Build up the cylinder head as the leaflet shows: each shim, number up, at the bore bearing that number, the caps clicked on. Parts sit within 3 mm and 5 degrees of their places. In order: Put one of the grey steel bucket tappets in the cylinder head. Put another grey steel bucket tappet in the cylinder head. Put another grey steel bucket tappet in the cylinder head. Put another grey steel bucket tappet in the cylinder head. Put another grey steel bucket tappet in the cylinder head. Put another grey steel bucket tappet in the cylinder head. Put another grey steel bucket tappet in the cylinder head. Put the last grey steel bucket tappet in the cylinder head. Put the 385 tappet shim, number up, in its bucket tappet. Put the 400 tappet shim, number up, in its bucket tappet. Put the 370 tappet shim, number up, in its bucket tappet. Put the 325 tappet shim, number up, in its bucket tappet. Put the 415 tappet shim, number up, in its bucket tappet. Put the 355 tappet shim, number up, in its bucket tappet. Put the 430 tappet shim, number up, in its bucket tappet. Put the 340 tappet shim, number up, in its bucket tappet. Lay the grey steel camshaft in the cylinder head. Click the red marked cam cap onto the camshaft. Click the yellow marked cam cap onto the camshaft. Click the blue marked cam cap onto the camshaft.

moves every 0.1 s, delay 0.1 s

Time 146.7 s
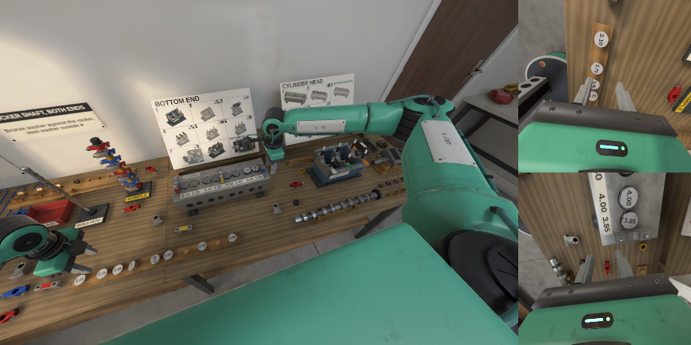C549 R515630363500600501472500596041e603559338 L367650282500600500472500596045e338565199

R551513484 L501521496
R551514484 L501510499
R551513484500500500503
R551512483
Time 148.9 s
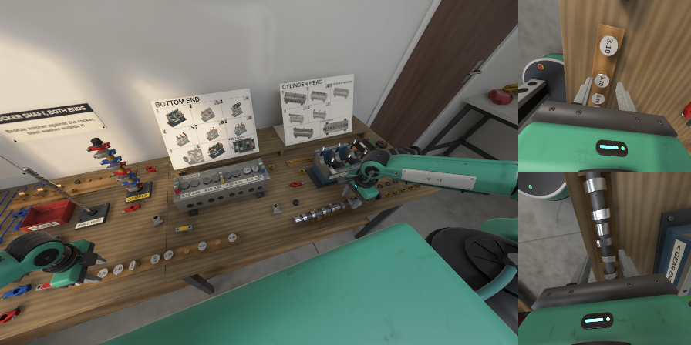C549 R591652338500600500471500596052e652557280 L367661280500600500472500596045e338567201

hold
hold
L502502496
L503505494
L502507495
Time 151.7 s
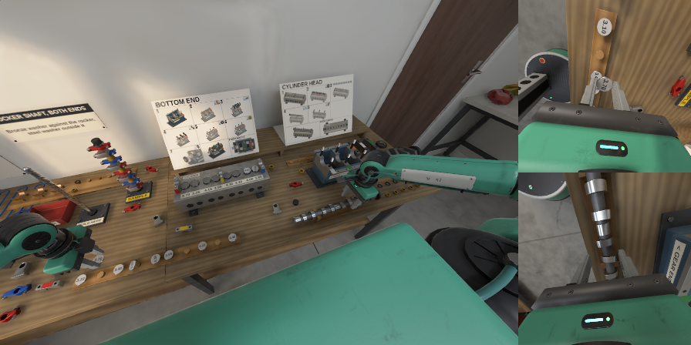C549 R591652338500600500471500596052e652557280 L374646287501600501472499596029e338567205

L530479539
L530480538
L530480539
L530481539
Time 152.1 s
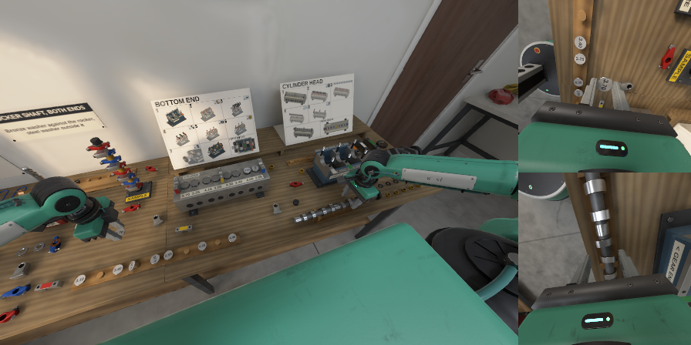C549 R591651338500600500471500596052e652557279 L387637304501600500472500596029e339568226

L529480539
L529480539
L530480539e519496549
L530482539e522494549
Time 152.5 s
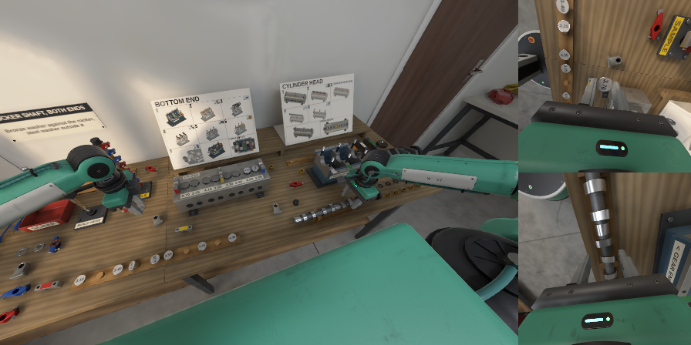C549 R591651338500600500471500596052e652557279 L401628322501600500472500596029e345569248

L530489540
L530497540
L529506539
L526514535
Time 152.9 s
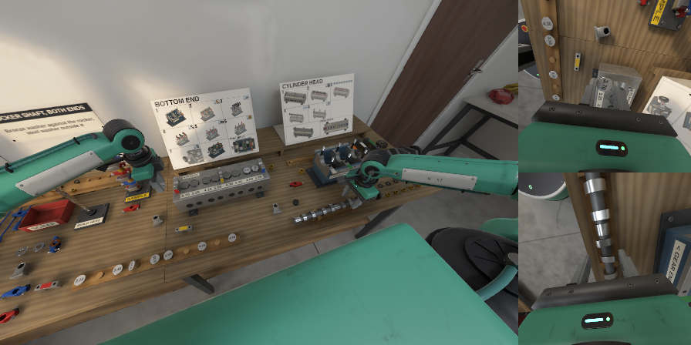C549 R591651338500600500471500596052e652557279 L414623340501600500472500596029e356568268

L519516525
L510512514
L503506505
L500502500
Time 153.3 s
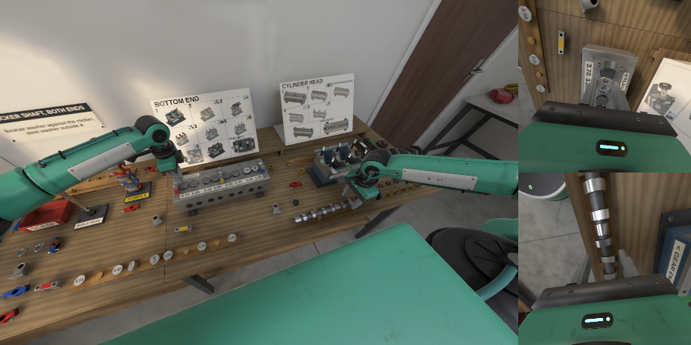C549 R591652337500600499471500596052e651557279 L423629352501600500472500596029e365571279

hold
hold
L499505500
L498512501500499500500
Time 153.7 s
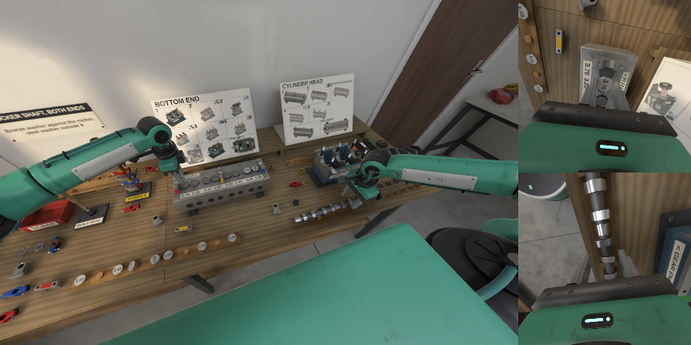C549 R591651338500600500471500596052e652557279 L424630352501600501472500596029e366572279

L497518501e503505502
L497521500
L498517499
L499511498
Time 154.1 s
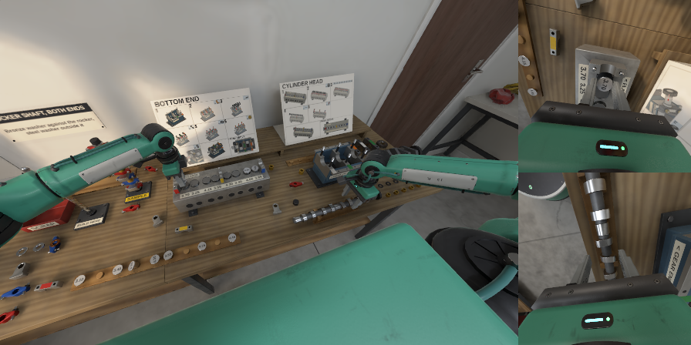C549 R591651338500600500471500596052e652557279 L423638353501600500471500596029e367574279

hold
hold
hold
hold
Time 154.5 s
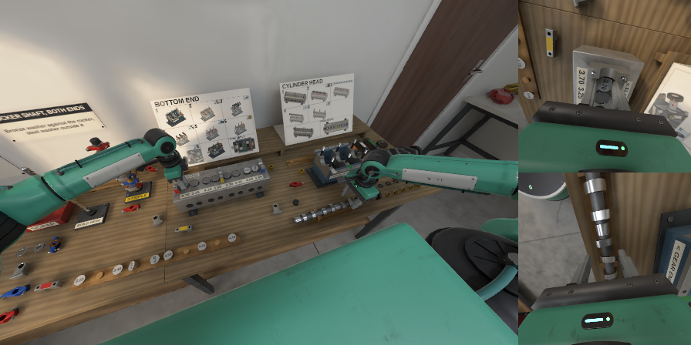C549 R591651338500600500471500596052e652557279 L423641353501600500471500596029e367576279

hold
L499499499
hold
L499499499
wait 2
L499501499
L499502499
hold
L500500498500500500510
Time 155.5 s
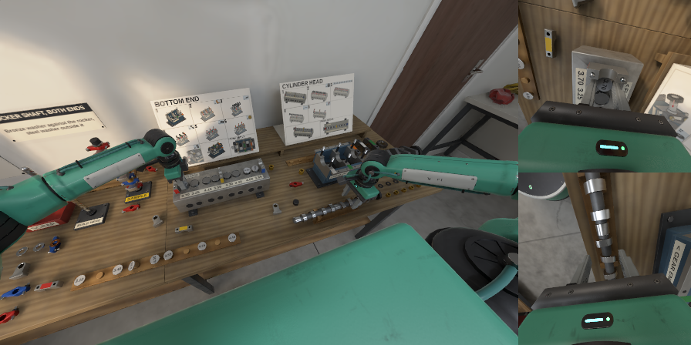C549 R591651338500600500471500596052e652557279 L422642353501600500471500596029e367576279

L500499498500500500508
hold
L499499499
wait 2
L499492499
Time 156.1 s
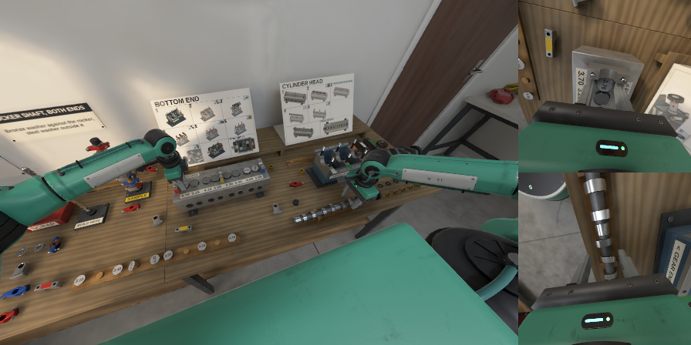C549 R591651338500600500471500596052e652557279 L422642353501600500471500596037e367576279

L499482499
L499469498
L498461493
L491468480501501497500
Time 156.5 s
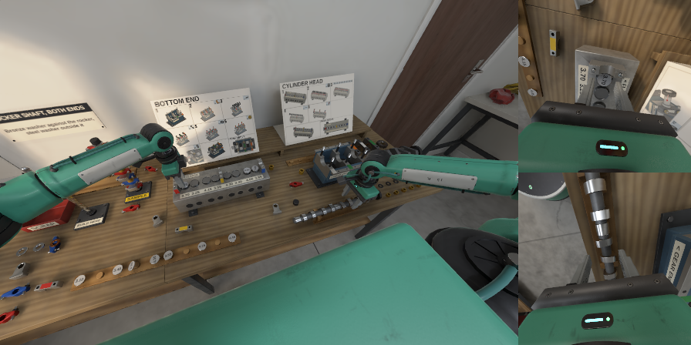C549 R591651337500600500471500596052e652557279 L422634353501600500471500596037e366573279

L484483465501503493503
L479500458501504491500e469503457
L479512457501504491500e471507453
L480518457501504491500e474508451
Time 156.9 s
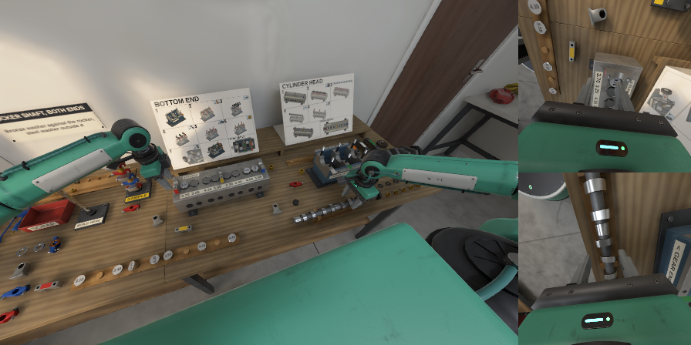C549 R591651337500600500471500596052e651557279 L416626341509600502474501597040e355571266

L481519458501505491500
L480519458502505491500
L480520458502504491500
L480519458501504492500
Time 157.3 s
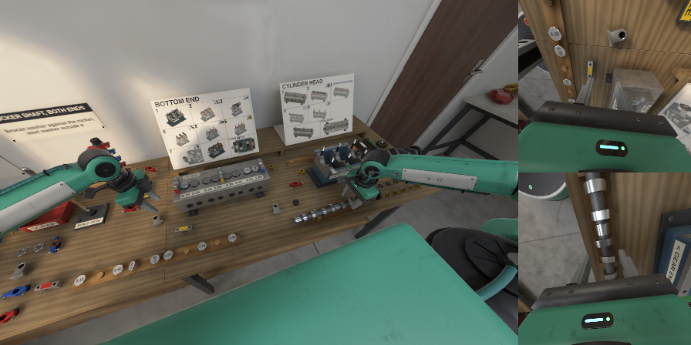C549 R591652338500600500471500596052e652557279 L407635323522597503481501598040e344574243

L480519458501504492503
L480519458502504491500
L480519458502504491500
L481519458501504492500
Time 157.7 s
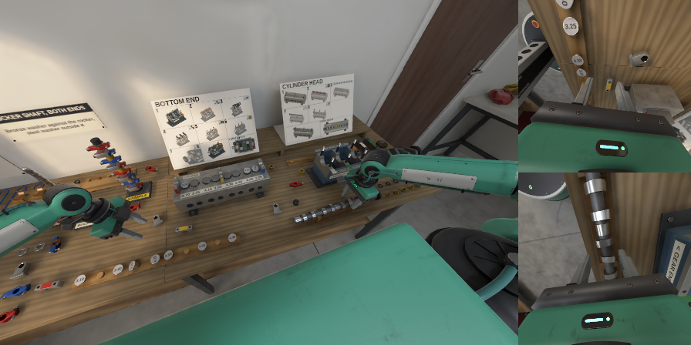C549 R591652338500600500471500596052e652557279 L398643305535594504487501599043e339575221

L482520460501504492500
L484525466501503493500
L487530474501502494500
L493526486
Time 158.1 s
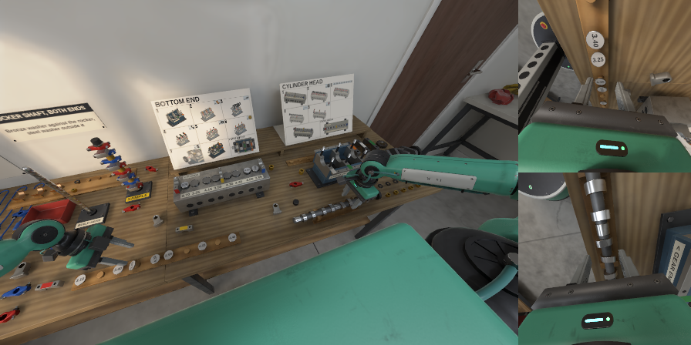C549 R591651338500600500471500596052e652557280 L390653288546589503493500600043e339572204

L498519494
L500509498
L500502499
hold
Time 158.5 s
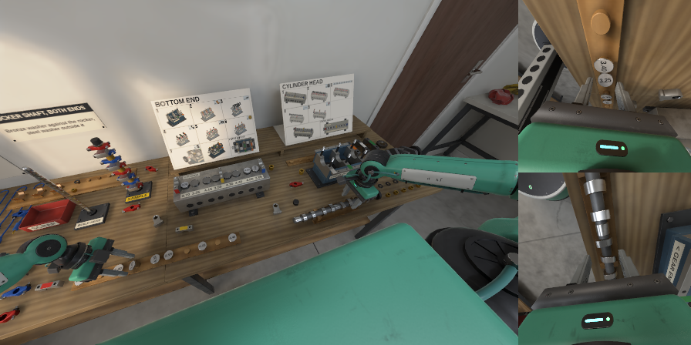C549 R591652338500600500471500596052e652557280 L388662284549587503494500600043e339573202

L501499500500501500500
hold
hold
L500499499
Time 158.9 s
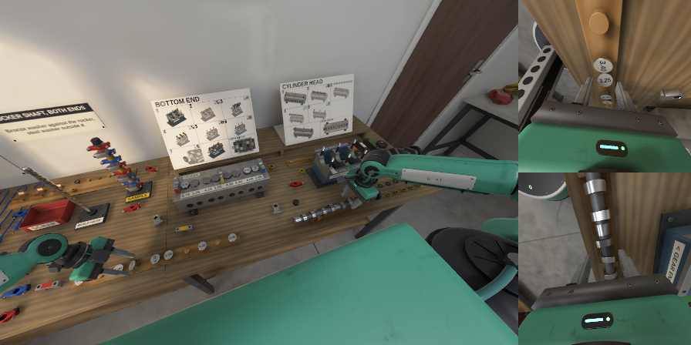C549 R591652338500600500471500596052e652557280 L388662284549587502495500600043e339573203

hold
hold
L501500499
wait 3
L501502499500498500500
L502505499500496500500
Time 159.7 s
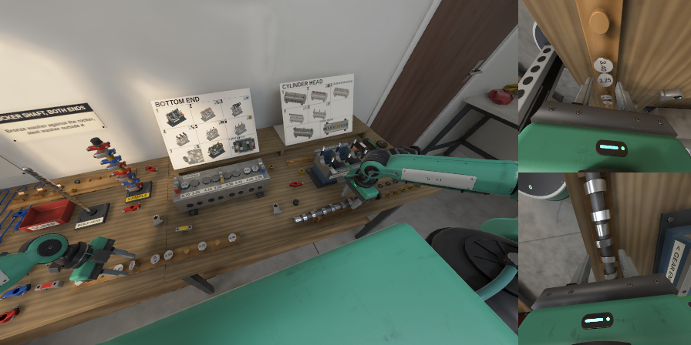C549 R591652338500600500471500596052e652557280 L389662284549587503494500600043e339573203

L502506499500496500500
L501506500500497500500
L501503500500498501500
hold
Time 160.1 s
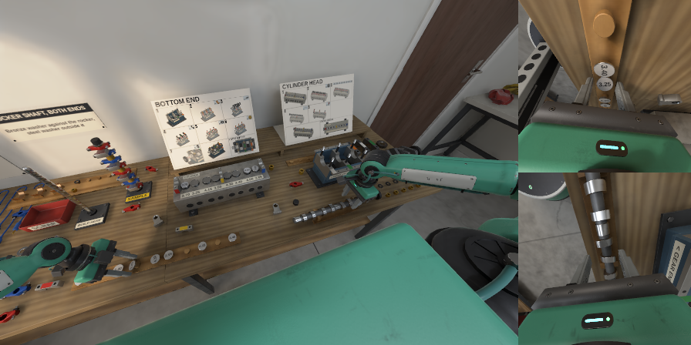C549 R591652338500600500471500596052e652557280 L389665284548587505489500599043e339574203

L500499499
L500500499501500500497
hold
L500499499
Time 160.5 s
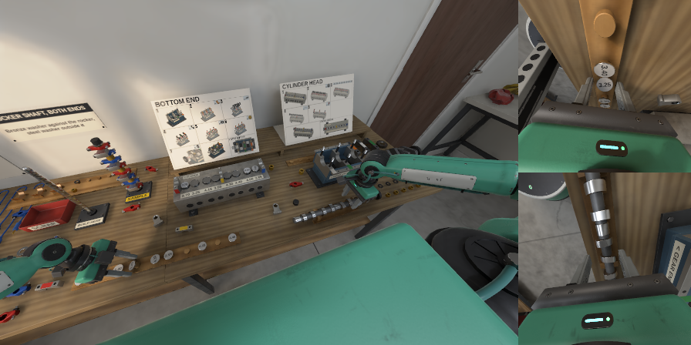C549 R591652338500600500471500596052e652557280 L389665284548588506489499599043e339574203

hold
L500499499500500500480
hold
hold
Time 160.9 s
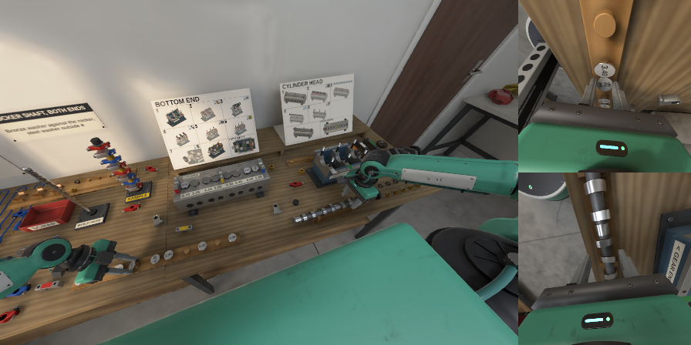C549 R591652338500600500471500596052e652557280 L389665284548588506489500599029e339574202

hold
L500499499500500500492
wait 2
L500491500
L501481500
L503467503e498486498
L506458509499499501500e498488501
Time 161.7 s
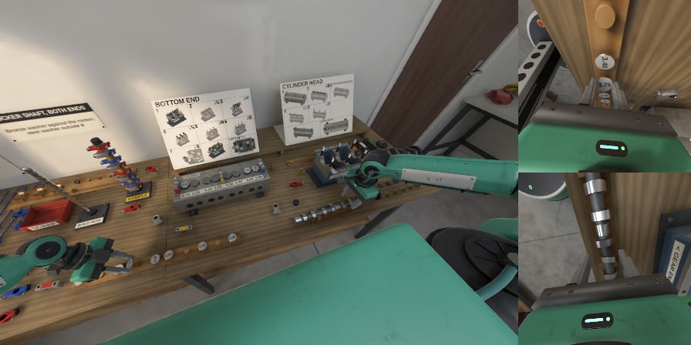C549 R591652338500600500471500596052e652557280 L390659284548588506489500599029e339573201

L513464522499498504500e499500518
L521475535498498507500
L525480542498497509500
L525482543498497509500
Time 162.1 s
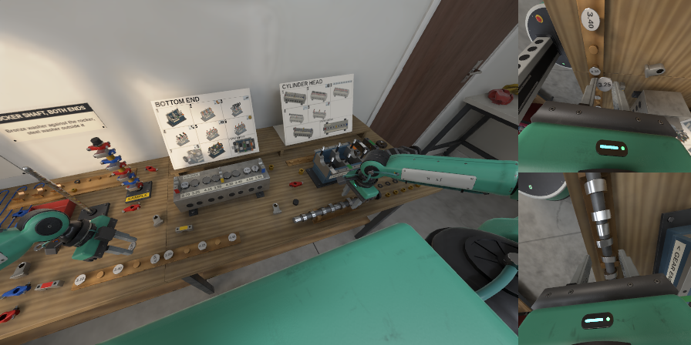C549 R591651338500600500471500596052e652557280 L396645297541591505486501599029e338571209

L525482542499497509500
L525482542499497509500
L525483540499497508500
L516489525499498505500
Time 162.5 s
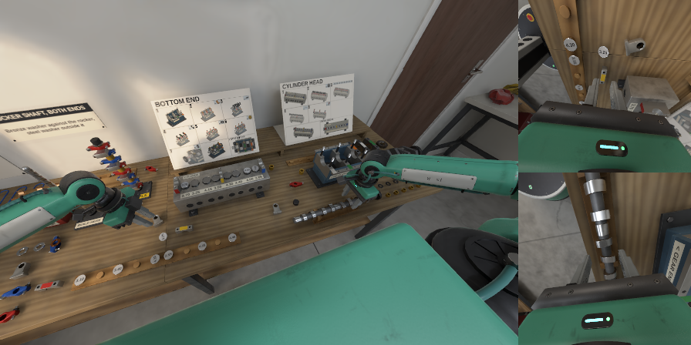C549 R591651338500600500471500596052e652557280 L408638315528596504481501598021e342576232

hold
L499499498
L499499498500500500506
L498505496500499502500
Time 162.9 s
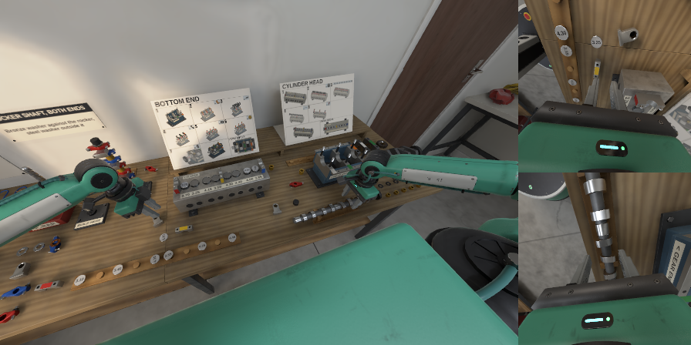C549 R591651338500600500471500596052e652557279 L411636320525597504480501598021e344576242

L497513493499498504513
L494526487498497508500
L491538480498495513506
L491546479497495514500
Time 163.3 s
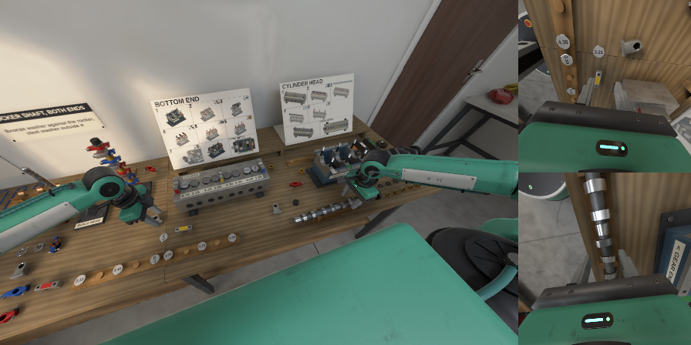C549 R591652338500600500471500596052e652557279 L408645316515599503476501597044e344578241

L492547483498496512500
L495539489499497507500
L498527494
L499514498500500501500
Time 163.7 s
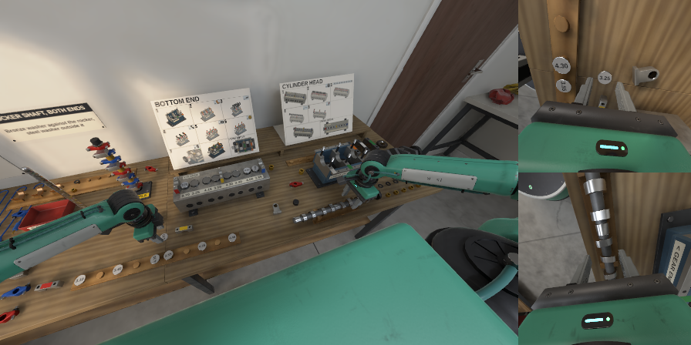C549 R591652338500600500471500596052e652557279 L406663309501600500470500595044e346585241

hold
L500500499
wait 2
L500501499
L500504500e501499504
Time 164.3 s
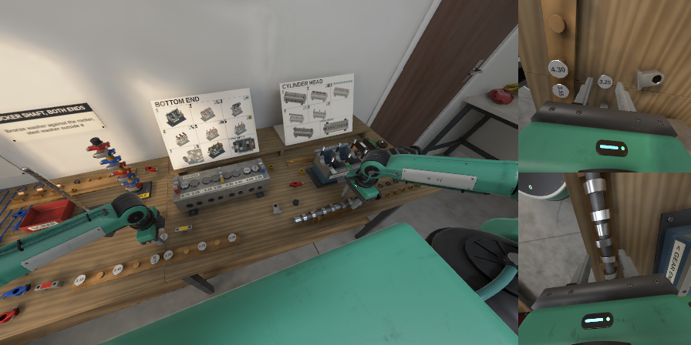C549 R591651338500600500471500596052e652557279 L406666309500600500471500596044e347587242

L500506500
L500506500
L500504499
hold
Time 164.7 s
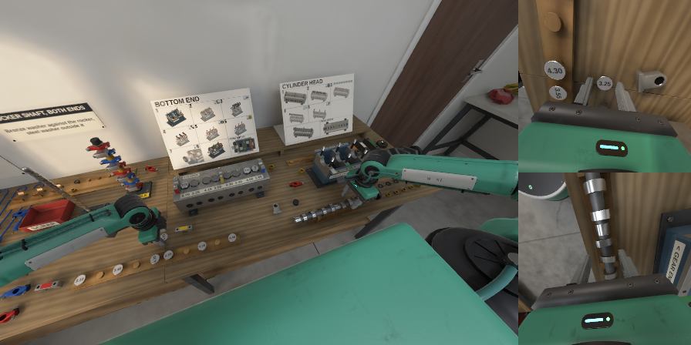C549 R591651338500600500471500596052e652557279 L406668310500600500471500596044e347587243

L500500499500500500497
hold
hold
L499499499500500500483
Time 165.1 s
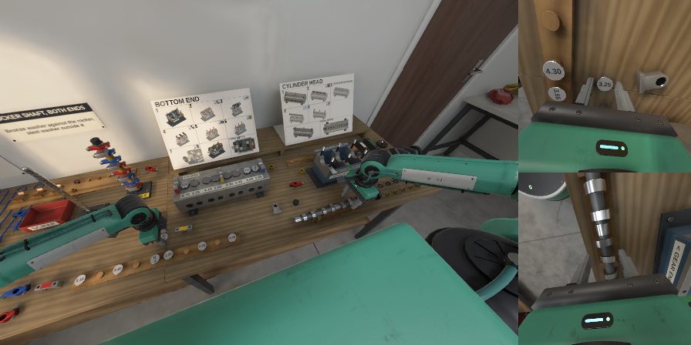C549 R591651338500600500471500596052e652557279 L406669310500600500471500596041e348587243

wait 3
L500499499500500500492
hold
hold
L500492499
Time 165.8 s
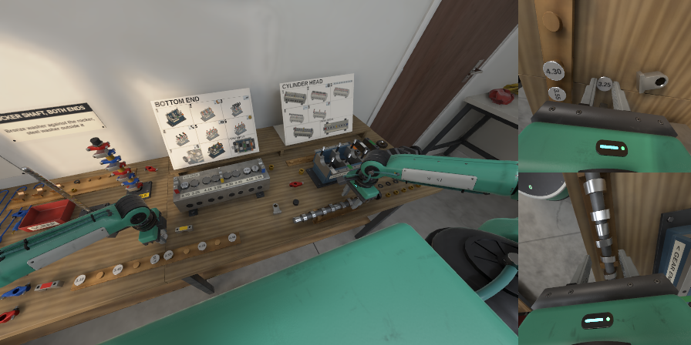C549 R591651338500600500471500596052e652557279 L406669310500600500471500596029e348587243

L500482499
L501468501
L505458505
L516460515
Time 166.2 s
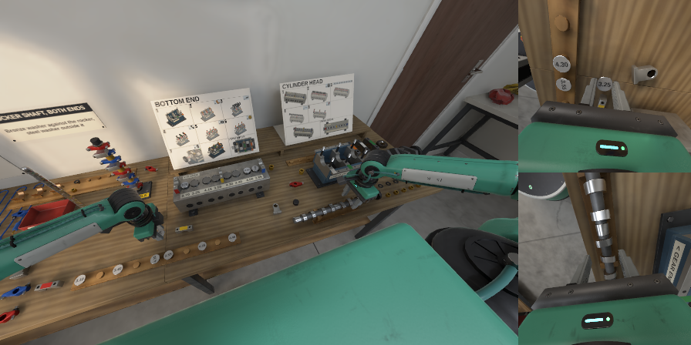C549 R591651338500600500471500596052e652557279 L406658310500600500470500596029e347584243

L526467525
L530472530e516493541
L531473531
L532473531
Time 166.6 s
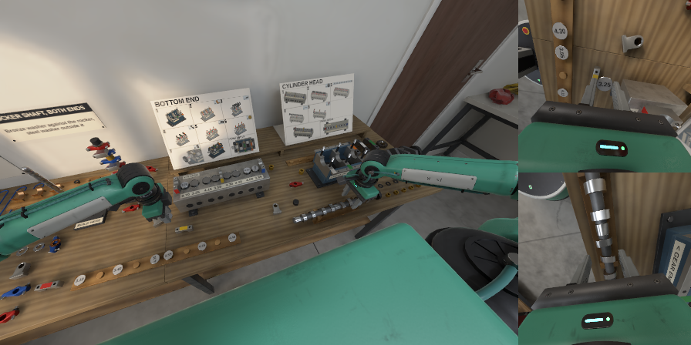C549 R591652338500600499471500596052e652557279 L418644322500600500471500596029e351580255

L531474532
L526477536
L520480541
L511486544
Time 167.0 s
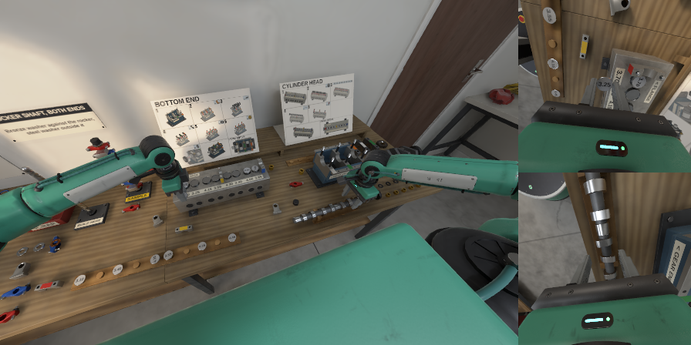C549 R591652338500600500471500596052e651557279 L430634337500600499471501596029e361578273

L503490544
L498495533
L496498520
L496499509
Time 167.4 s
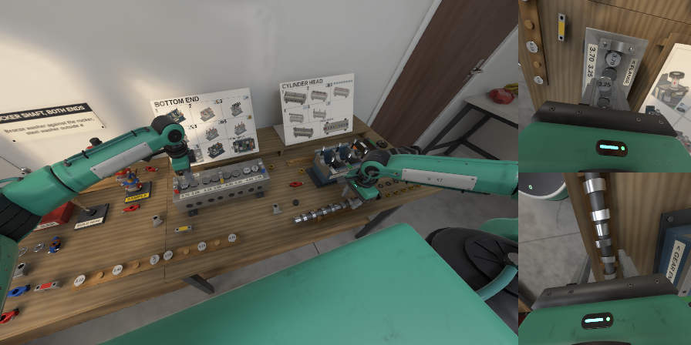C549 R591652337500600499471500596052e651557279 L432630354500600499471501596029e371576283

hold
hold
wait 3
L499500498
hold
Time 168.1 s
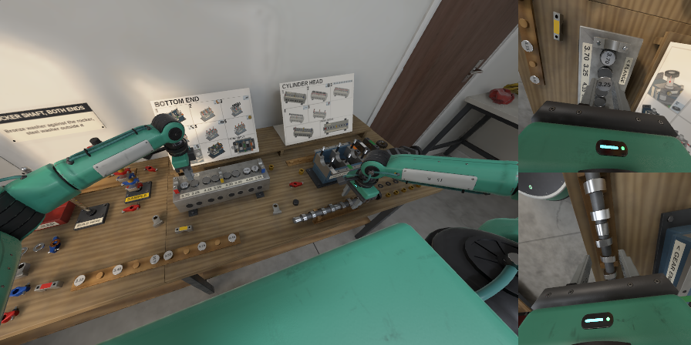C549 R591652337500600500471500596052e651557279 L432630356500600500471500596029e373575284

hold
L499499499
hold
L499500499
L500505499
L500511499
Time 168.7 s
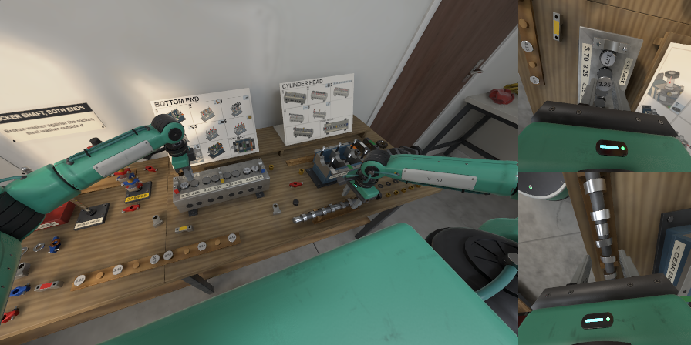C549 R591651337500600500471500596052e651557279 L432631356500600500470500596029e372576284

L500517500e503505501
L500521500
L500517499
L500511498
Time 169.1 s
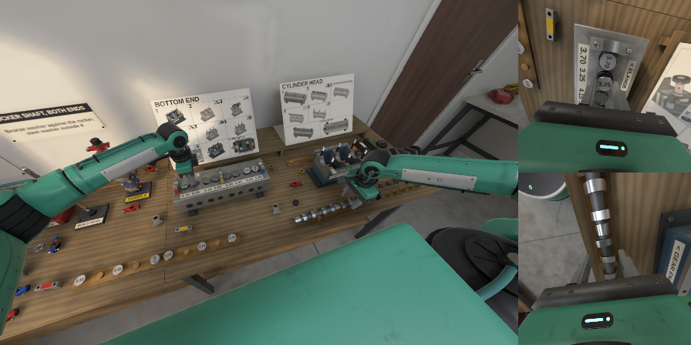C549 R591652337500600500471500596052e651557279 L432639356500600500471500596029e373578284

hold
L499500499
L499499499
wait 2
L500500499
L500501499
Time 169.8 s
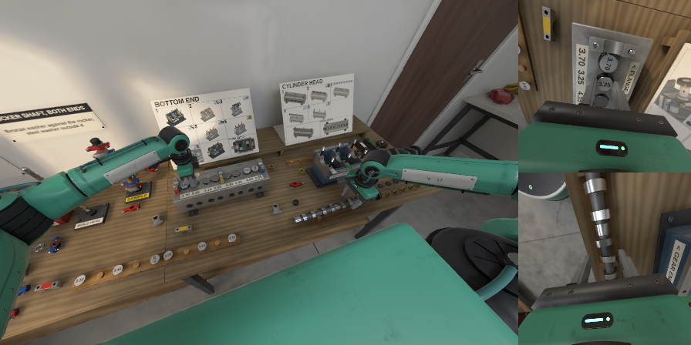C549 R591652337500600500471500596052e651557279 L432641356500600500471500596029e374580284

L500501498
L500500498500500500510
L499500499500500500509
hold
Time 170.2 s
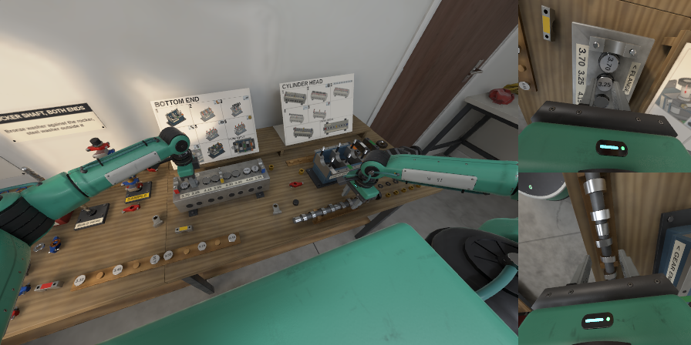C549 R591652337500600500471500596052e651557279 L432642356500600500471500596037e374580284

hold
hold
hold
L500491498
L500482498
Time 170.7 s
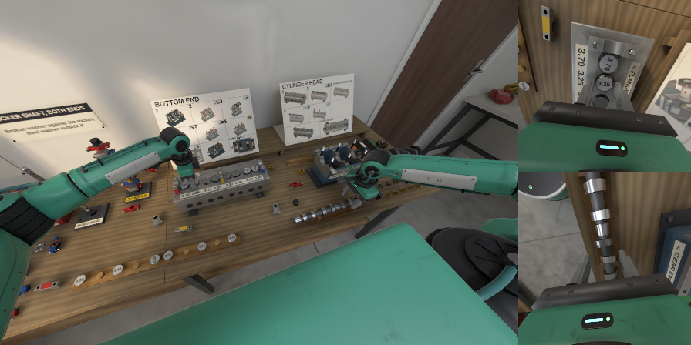C549 R591652337500600500471500596052e651557279 L432642356500600500471500596038e374580284

L500469497
L501462493
L505478477
L509500461e486500487
